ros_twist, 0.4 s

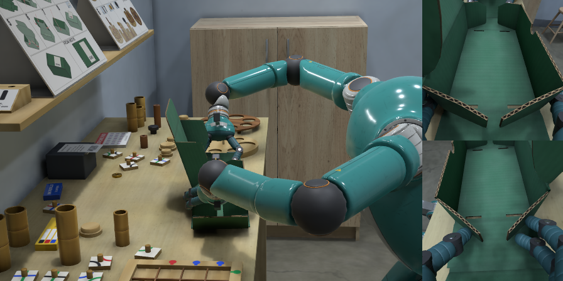R 498 -158 40, -6 70 -71, 100 7 -1, 60, tips 0 -35 145, 12 49 149, -12 36 147. L 482 85 34, 3 -82 -57, -100 -4 -1, 126, tips 0 77 144, 12 -80 144, -12 -73 146. Base. Camera 367 1558 635, 8 -95 -29, -100 -8 -3

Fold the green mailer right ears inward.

right_twist: {linear: {x: 0.001, y: 0.014, z: 0.000}, angular: {x: 0.00, y: 0.00, z: 0.00}}
right_gripper: {position: 0.047}
right_thumb: {thumb_x: 0.000, thumb_y: 0.002, thumb_z: 0.003}
right_index: {index_x: 0.000, index_y: 0.005, index_z: 0.000}
right_middle: {middle_x: 0.000, middle_y: -0.001, middle_z: 0.002}
left_twist: {linear: {x: 0.000, y: 0.000, z: 0.000}, angular: {x: 0.00, y: 0.00, z: 0.00}}
left_gripper: {position: 0.121}
left_thumb: {thumb_x: 0.000, thumb_y: 0.000, thumb_z: 0.000}
left_index: {index_x: 0.000, index_y: 0.000, index_z: 0.000}
left_middle: {middle_x: 0.000, middle_y: 0.000, middle_z: 0.000}
cmd_vel: {linear: {x: 0.000, y: 0.000}, angular: {z: 0.000}}
